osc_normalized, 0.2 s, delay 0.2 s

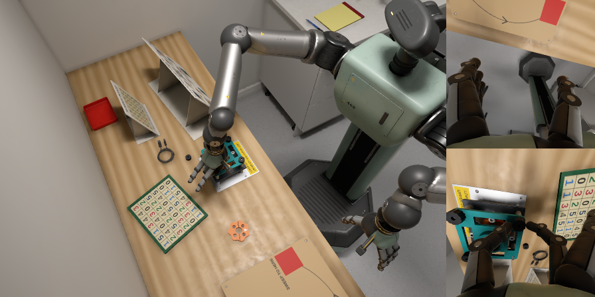R 599 -228 121, 5 0 -100, 100 7 5, 23, tips 0 -24 146, 23 103 128, 0 17 146, -23 103 129. L 440 282 276, 0 0 -100, 0 -100 0, 126, tips 0 76 145, 23 -74 147, 0 -74 147, -23 -74 147. Base. Camera 887 263 1222, -29 -43 -86, -80 60 -4

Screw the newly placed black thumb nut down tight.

[-0.001, 0.006, 0.001, 0.006, 0.012, 0.696, 0.46, 0.000, -0.025, -0.007, 0.000, 0.000, 0.000, 0.000, 0.055, 0.000, 0.000, 0.000, 0.000, 0.000, 0.000, 0.000, 0.000, 0.000, 0.000, -1.00, 0.000, 0.000, 0.000, 0.000, 0.000, 0.000, 0.000, 0.000, 0.000, 0.000, 0.000, 0.000, 0.000, 0.000, 0.000]
